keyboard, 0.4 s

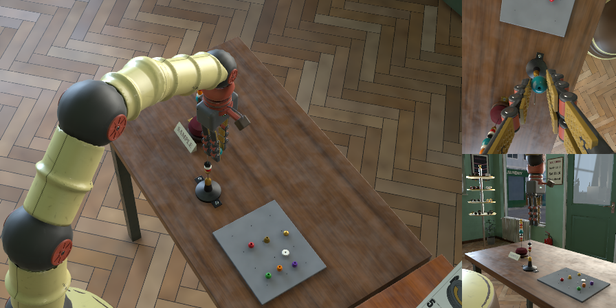R -11 1349 1011, 0 100 0, -67 0 -74, 22. Camera 1602, 1 81 59, 100 -2 0

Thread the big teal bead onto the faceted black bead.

> a21 r11 w32 e5 x22
